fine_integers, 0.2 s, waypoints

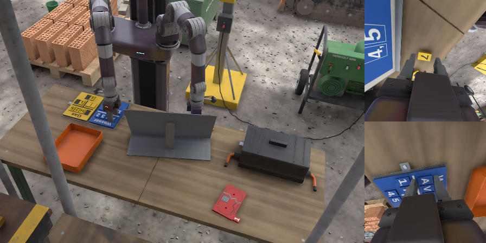R 420 25 35, -1 -1 -100, 100 1 -1, 45. L 308 433 44, -1 -1 -100, -94 -34 1, 50. Base. Camera 1566 722 1270, -69 -20 -69, -31 95 5
42046,2507,3455,22111,22308,-138,4480,30756,43311,4390,25657,-17984,-17,4968,0,0,0

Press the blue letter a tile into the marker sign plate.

42099,2461,3475,22113,22307,-145,2380,30772,43318,4379,25656,-17983,-19,4968,-11,-2,-1
